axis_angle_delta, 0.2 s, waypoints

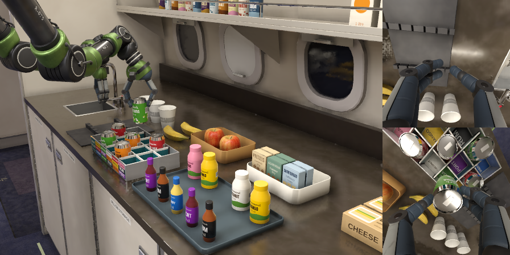R 615 45 178, -1 1 -100, -69 72 2, 44, tips 0 -30 144, 12 32 147, -12 31 146. L 637 374 127, 0 0 -100, 16 99 0, 12, tips 0 15 145, 12 -14 147, -12 -14 146. Base. Camera -192 -1174 579, 62 72 -32, 76 -65 -1

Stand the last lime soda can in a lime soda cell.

right position: 0.0 -0.1 0.0; gripper: 3.0; thumb: 0.0 2.4 -0.7; index: 0.0 -2.2 -0.6; middle: 0.0 -2.1 -0.6
left position: 0.0 0.0 0.0; rotation: 1.00 -0.06 -0.02 0.1; gripper: 1.2; thumb: 0.0 0.0 0.0; index: 0.0 0.0 0.0; middle: 0.0 0.0 0.0
base: 0.0 0.0 0.0
